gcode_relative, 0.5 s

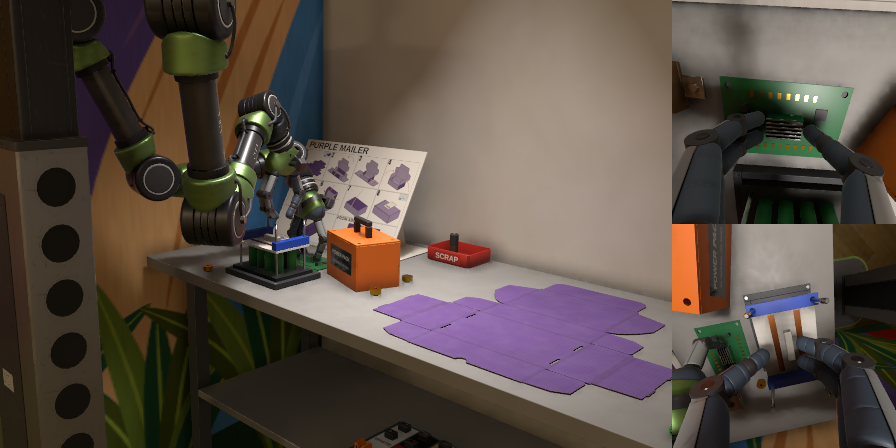R 435 -17 951, -10 -2 -99, -99 7 10, 29, tips 0 -24 146, 12 22 147, -12 22 147. L 563 28 825, 0 0 -100, 0 -100 0, 43, tips 0 30 146, 12 -29 147, -12 -30 147. Base. Camera -584 -1236 1285, 68 70 -22, 72 -70 1

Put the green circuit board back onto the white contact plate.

T1 G91 G1 X66.6 Y-81.3 Z8.4 A0.8 B0.3 C-8.9 S28.0
T2 G91 G1 X0.2 Y-0.8 Z-0.6 A0.0 B0.0 C0.0 S22.5
T2 M100 (thumb) 0.0 0.1 0.0
T2 M100 (index) 0.0 -0.1 -0.1
T2 M100 (middle) 0.0 -1.0 -0.1
